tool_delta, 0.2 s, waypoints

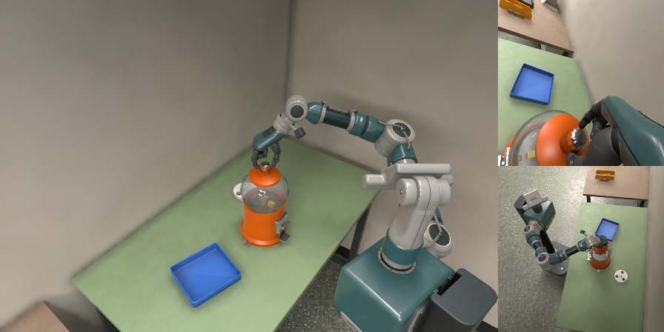R 48 736 958, 2 100 1, -98 2 -19, 26, tips 15 17 124, 15 75 125, 6 43 69, -10 40 60, -22 40 54. Base. Camera 1910, -1 61 79, 100 1 0

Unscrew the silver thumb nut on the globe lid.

R501501500499501552501t500500500i500500500m500500504r500500502l501500504 B500500500
